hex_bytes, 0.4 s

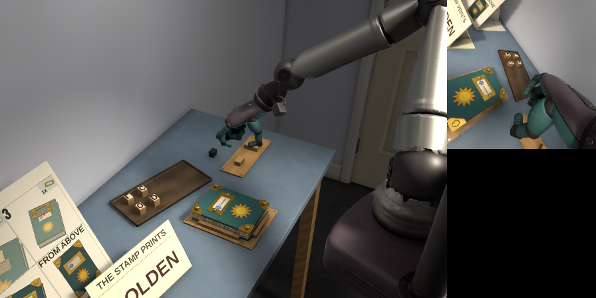R 41 728 1016, 0 100 0, -100 0 3, 25, tips 16 20 106, 16 75 108, 7 44 74, -10 40 66, -21 39 60. Base. Camera 887, 0 58 81, 100 0 0

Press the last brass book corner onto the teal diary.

800800800800800800BE7800800800800800800800800800800800800800800800800800800
